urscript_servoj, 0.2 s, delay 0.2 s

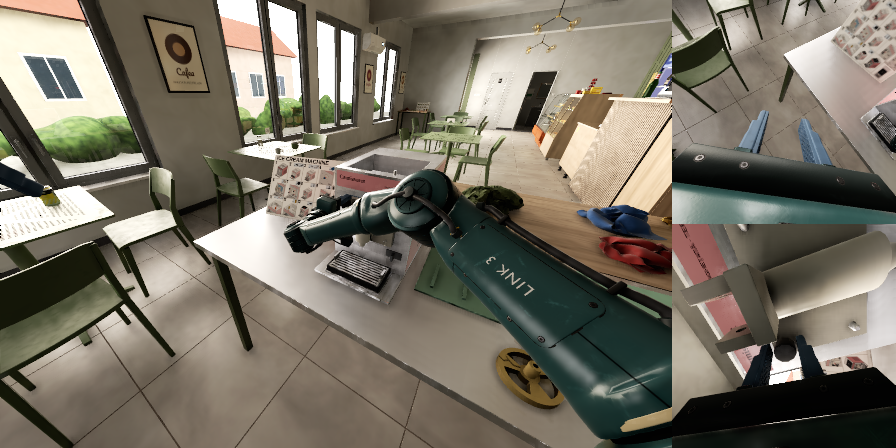R joints 101 -4 -140 57 -139 88 -143, 705 -172 246, 72 -70 0, 5 6 -100, 34. L joints 147 68 -120 100 -86 76 30, 510 380 413, 64 0 -77, 0 -100 0, 43. Torso joints 378. Base. Camera 118 -19 530, 85 -18 -50, -20 -98 0
servoj([1.7624, -0.0705, -2.4425, 0.9955, -2.4177, 1.5293, -2.5025]) # right
rq_move(176) # right
servoj([2.5741, 1.1822, -2.0890, 1.7482, -1.4961, 1.3241, 0.5212]) # left
rq_move(155) # left
set_torso([0.378])
set_base([0.000, 0.000, 0.0000])

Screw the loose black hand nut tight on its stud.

servoj([1.7443, -0.0431, -2.3774, 1.0017, -2.4796, 1.5548, -2.2232]) # right
rq_move(255) # right
servoj([2.5758, 1.1832, -2.0881, 1.7474, -1.4949, 1.3263, 0.5197]) # left
set_torso([0.377])
set_base([0.000, 0.000, 0.0001])
